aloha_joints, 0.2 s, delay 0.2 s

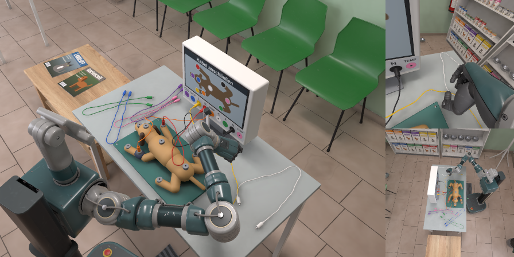R joints 119 72 -107 120 -120 95 -63, 514 -343 176, 29 10 -95, 37 -93 2, 12, tips 18 28 107, 18 67 108, 6 43 74, -10 40 66, -22 39 59. Torso joints 574. Base. Camera -258 -639 1209, 58 34 -74, 51 -86 0
[2.071, 1.263, -1.874, 2.088, -2.087, 1.667, -1.107, 0.13, 0.018, 0.028, 0.107, 0.018, 0.067, 0.108, 0.006, 0.043, 0.074, -0.010, 0.040, 0.066, -0.022, 0.039, 0.059, 0.574, 0.000, 0.000, 0.000]

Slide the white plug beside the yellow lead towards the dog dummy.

[2.078, 1.611, -1.844, 2.136, -2.109, 1.524, -1.570, 0.13, 0.018, 0.027, 0.107, 0.018, 0.067, 0.108, 0.006, 0.043, 0.074, -0.010, 0.040, 0.065, -0.021, 0.040, 0.059, 0.574, 0.000, 0.000, 0.000]
